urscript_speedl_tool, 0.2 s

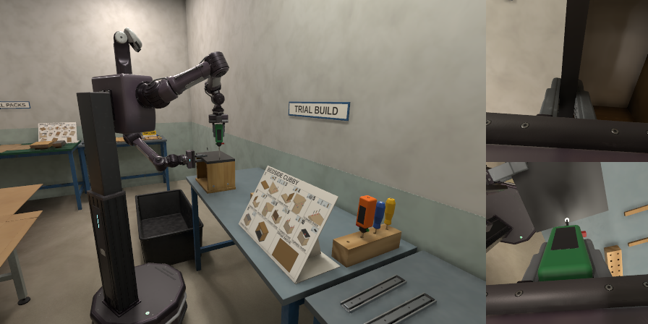R -144 202 1473, 0 100 2, 98 -1 20, 42. L -246 365 1572, 91 0 41, 0 100 0, 16. Base. Camera 556, 0 24 97, 100 0 0

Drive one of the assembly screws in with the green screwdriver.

speedl(in_tool([0.000, 0.002, 0.003, 0.00, 0.00, 0.00]), a=5) # right
rq_move(181) # right
speedl(in_tool([0.000, 0.000, 0.000, 0.00, 0.00, 0.00]), a=5) # left
rq_move(255) # left
set_base([0.000, 0.000, 0.00])
